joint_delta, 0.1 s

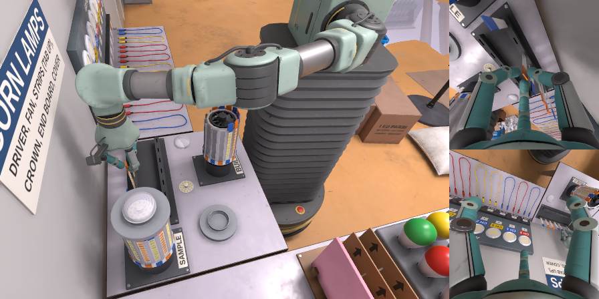R joints 128 4 -102 55 -103 133 92, 522 -22 1239, 0 0 -100, 0 100 0, 142, tips 0 -82 147, 71 41 147, -71 41 147. L joints 96 38 -109 54 -106 96 -5, 624 386 906, 0 0 -100, 98 18 0, 16, tips 0 15 147, 14 -8 146, -14 -8 146. Torso joints 341. Base. Camera 450 822 1449, -11 -66 -75, -99 9 7

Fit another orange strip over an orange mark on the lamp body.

L499501500499500499498493t500495500i496502500m504502500 B500500500
